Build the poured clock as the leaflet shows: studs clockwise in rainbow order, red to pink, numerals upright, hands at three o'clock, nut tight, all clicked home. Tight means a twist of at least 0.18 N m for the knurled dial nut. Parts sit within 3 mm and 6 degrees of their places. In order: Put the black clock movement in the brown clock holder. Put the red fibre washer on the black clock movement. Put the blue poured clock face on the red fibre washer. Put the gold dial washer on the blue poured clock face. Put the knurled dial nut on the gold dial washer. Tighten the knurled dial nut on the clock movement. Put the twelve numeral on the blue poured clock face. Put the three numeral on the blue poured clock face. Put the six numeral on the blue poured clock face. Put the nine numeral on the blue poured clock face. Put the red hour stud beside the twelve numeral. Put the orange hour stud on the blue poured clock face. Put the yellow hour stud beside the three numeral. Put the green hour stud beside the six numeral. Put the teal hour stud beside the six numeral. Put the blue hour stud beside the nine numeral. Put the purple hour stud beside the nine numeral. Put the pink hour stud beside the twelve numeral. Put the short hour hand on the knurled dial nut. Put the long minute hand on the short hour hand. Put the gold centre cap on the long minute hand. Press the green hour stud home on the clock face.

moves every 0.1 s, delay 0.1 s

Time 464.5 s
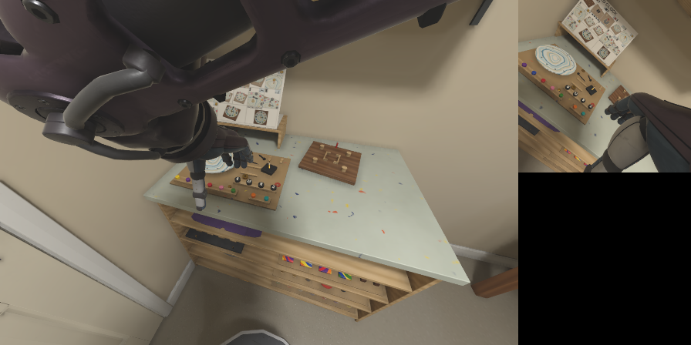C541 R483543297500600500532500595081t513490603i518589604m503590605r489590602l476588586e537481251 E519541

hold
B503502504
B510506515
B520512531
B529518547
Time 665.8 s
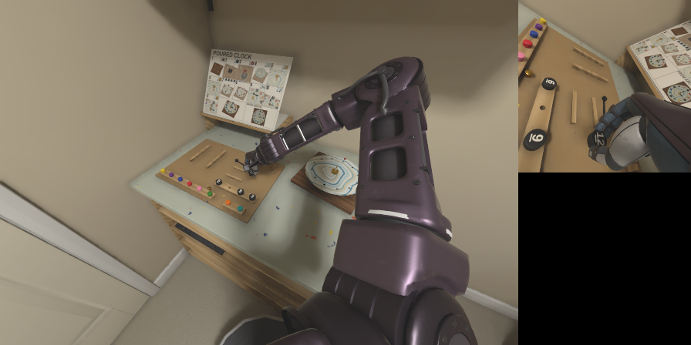C544 R498607367495600506454492588017t513523604i520553605m505552605r491536547l482535543e558522320 E466544

R555499514500503499500
R555499514500503499500
R554500513500503499500
R554500514500503499500
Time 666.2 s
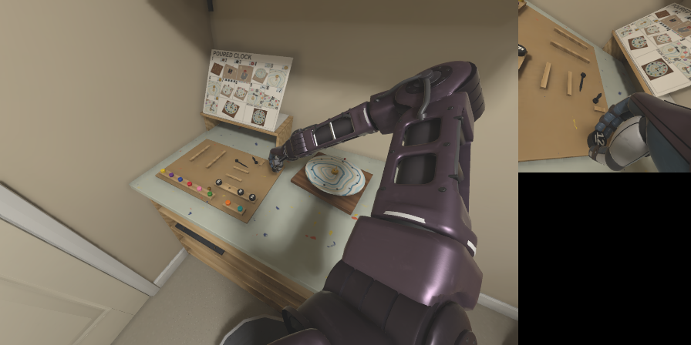C544 R520606373496600506457493590017t513523604i520552605m505552605r491536547l482535543e569522314 E466544

R554500514500503500500
R555499514501503499500
R555499514501503499500
R555499514500503499500
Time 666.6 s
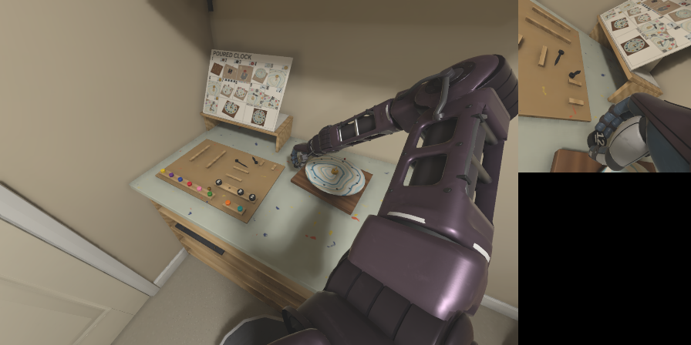C544 R542607379496600507461492592017t513523604i520552605m505552605r491536547l482535543e572519310 E466544

R555499514500503499500e495499503
R554499514500503499500
R554501513500503500500
R554500513500503500500
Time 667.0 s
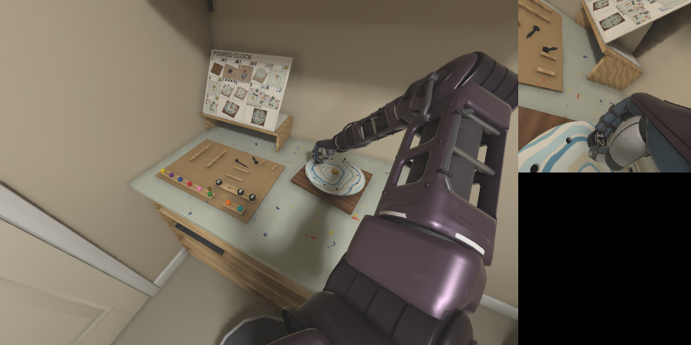C544 R567607385496600507465492593017t513523604i520552605m505552605r491536547l482535543e571520312 E466544

R554501513500503499500
R553503514500503499500
R545507512500503500500
R533511508
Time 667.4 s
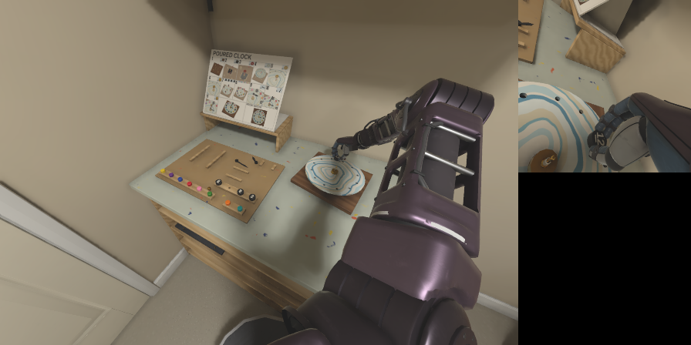C544 R585608390497600506467493594017t513523604i520552605m505552605r491536547l482535543e572531315 E466544

R520509504501502499500
R508504501501501499500
hold
hold
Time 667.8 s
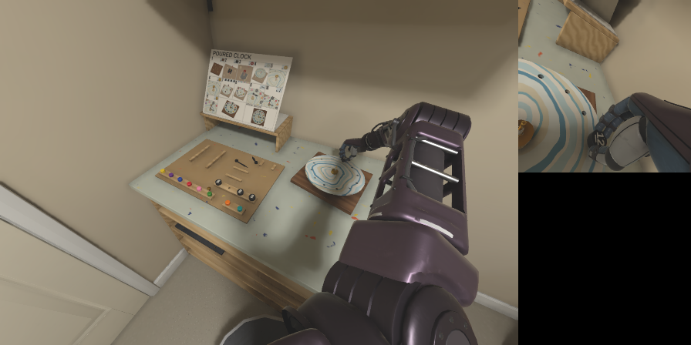C544 R590611392497600507469493595017t513523604i520552605m505552605r491536547l482535543e573537316 E466544

hold
R500501500
R500502501501499499500
R500502501
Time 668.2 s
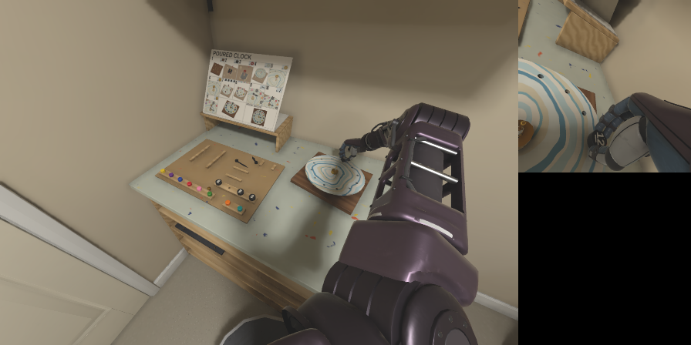C544 R590611392498600507468492595017t513523604i520552605m505552605r491536547l482535543e573538316 E466544

R499502500
hold
hold
hold
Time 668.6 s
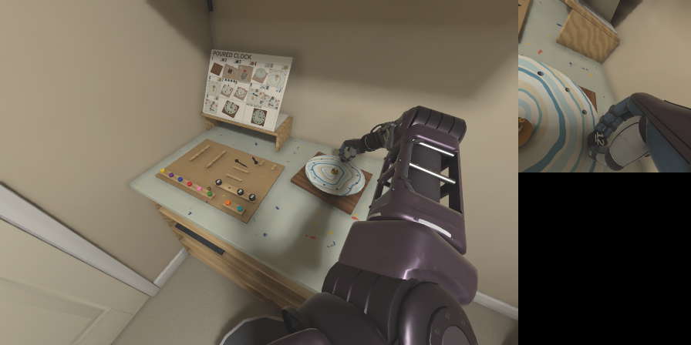C544 R590612392498600508468492594017t513523604i520552605m505552605r491536547l482535543e573538316 E466544

R499500499
R499502499500499501500
R499503498t502525490m499488495r500501500
R500505498
R499506498
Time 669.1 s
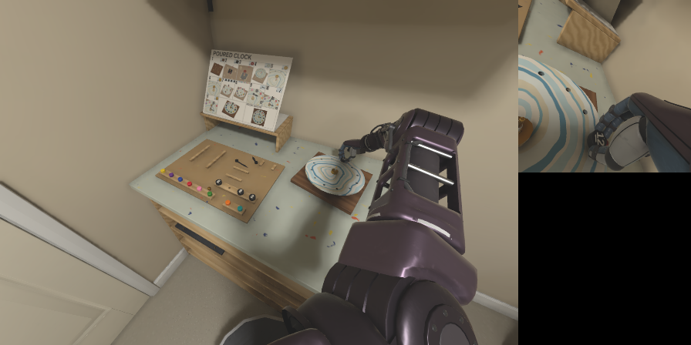C544 R590612393497600508467492594017t513523604i520552605m505552605r491536547l482535543e573540317 E466544

R499508499
R499509499
R500510499
R500510499
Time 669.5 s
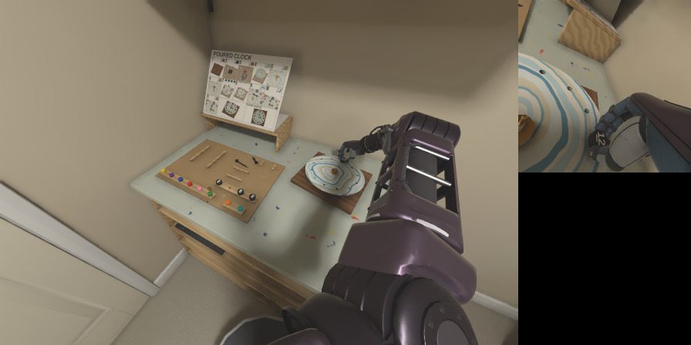C544 R590614393497600508467491594016t512523604i520553605m505552605r491536547l482535543e573542318 E466544

R499500500
hold
R499501500
hold
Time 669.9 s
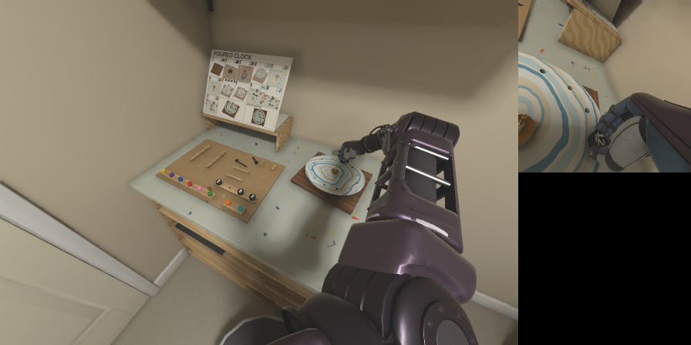C544 R590614393497600508467492594016t512523604i520553605m505552605r491536547l482535543e573541317 E466544

hold
hold
R499499499
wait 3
Rt502520494i499490497m500490496
Rt501508498i500496499m500496498
R499500499t500499500i500501500m500501500
Rt500497500i499503500m500503500
Rt500496500i500505500m500505500
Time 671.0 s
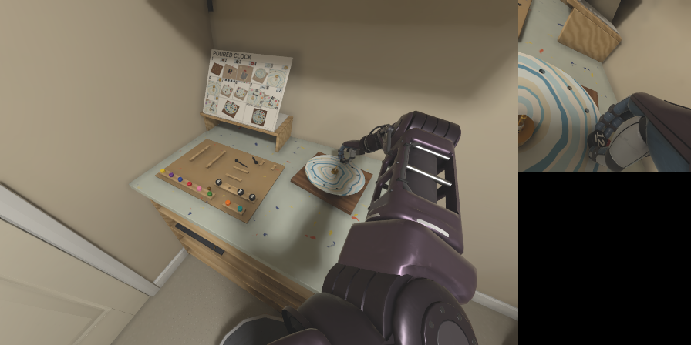C544 R590614393497600508467492594020t512521604i520554605m505553606r491536547l482535543e573541317 E466544

Rt500493500i500508500m500510500r500500502l500500502
Rt500493501m500508500r500498505l501498504
Rt500493501i500504500m500505500r500499503l501497504
R499499498t500494501m501501500r500498505l501498504
